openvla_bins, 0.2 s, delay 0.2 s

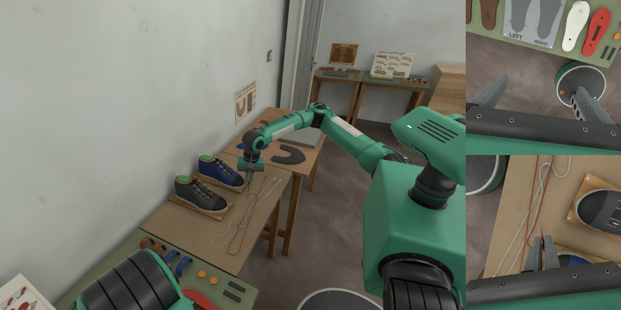R 69 121 1053, -6 86 51, -100 -2 -8, 5. L -94 316 344, 2 84 54, 40 -50 76, 110. Base. Camera 817, -2 -84 -54

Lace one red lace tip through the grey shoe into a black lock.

102 144 99 123 138 145 1 128 128 128 128 128 128 255 128 128 128
